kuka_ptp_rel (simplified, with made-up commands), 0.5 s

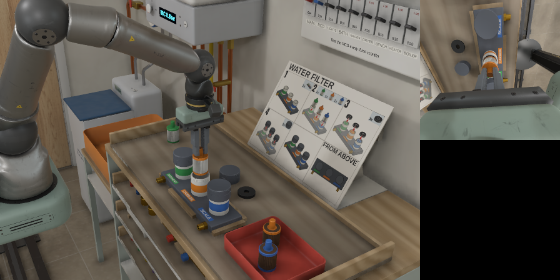R joints 79 33 67 110 -36 61 -87, 446 -216 162, 0 0 -100, -100 0 0, 13. Torso joints 524. Camera -64 -1145 752, 44 76 -47, 86 -50 0

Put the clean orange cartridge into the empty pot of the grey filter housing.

PTP_REL {A1 -2.68, A2 2.31, A3 -3.78, A4 2.36, A5 -3.23, A6 -4.31, A7 2.47}
GRIP(0.0)
